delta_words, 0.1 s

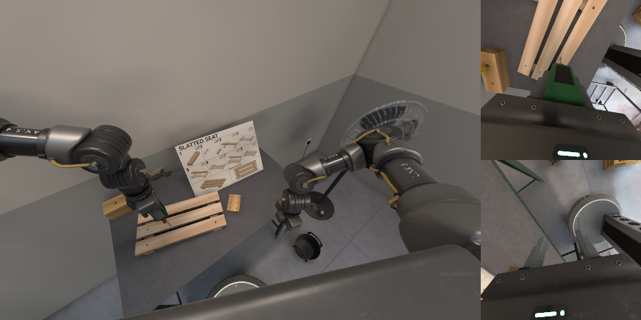R 182 687 255, 0 100 0, 34 0 -94, 57. L -283 523 238, 0 100 0, 57 0 -82, 42. Base. Camera 769, 0 75 67, 100 0 0

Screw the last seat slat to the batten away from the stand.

R right 0 L left 52 near 28 tipaway 0 close 10
